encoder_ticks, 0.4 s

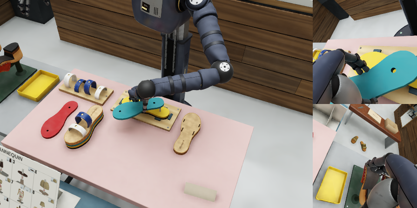R joints 3 109 11 116 95 -61 32, 469 -391 1203, 0 0 -100, 100 0 0, 96, tips 15 -12 123, 21 106 124, 4 106 125, -13 107 122, -28 104 102. L joints 53 49 -62 93 104 -85 -86, 448 198 921, 1 -2 -100, 54 84 -1, 53, tips 15 -12 124, 24 -78 125, 7 -82 125, -10 -41 59, -20 -37 58. Torso joints 756. Base. Camera 1164 813 1919, -55 -41 -73, -60 80 1
2084,3294,2172,3367,3127,1350,2416,96,15,-12,123,21,106,124,4,106,125,-13,107,122,-28,104,102,2647,2602,1345,3108,3230,1080,1069,53,15,-12,124,24,-78,125,7,-82,125,-10,-41,59,-20,-37,58,756,0,0,2048

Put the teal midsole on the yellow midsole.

2085,3295,2173,3366,3130,1349,2415,96,15,-12,123,21,106,124,4,106,125,-13,107,122,-28,104,102,2679,2555,1278,3137,3214,924,854,38,16,-39,119,23,-64,123,5,-67,122,-10,-41,58,-19,-37,57,755,0,0,2048
